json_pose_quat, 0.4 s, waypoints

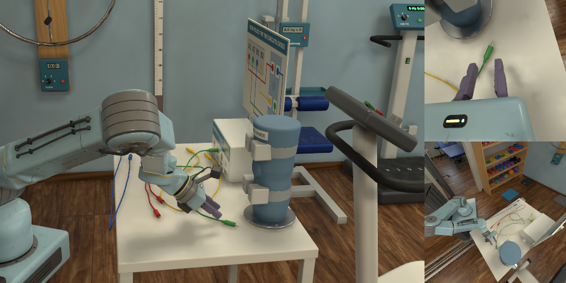R 314 -447 46, 28 -71 -65, -94 -35 -2, 32. Base. Camera -817 -719 673, 91 23 -35, 26 -96 4
{"arm": {"position": [0.314, -0.447, 0.046], "rotation": [0.234, 0.743, -0.520, 0.349], "gripper": 0.032}, "base": [0.000, 0.000, 0.000]}

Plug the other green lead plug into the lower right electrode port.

{"arm": {"position": [0.332, -0.455, 0.040], "rotation": [0.312, 0.601, -0.682, 0.277]}}
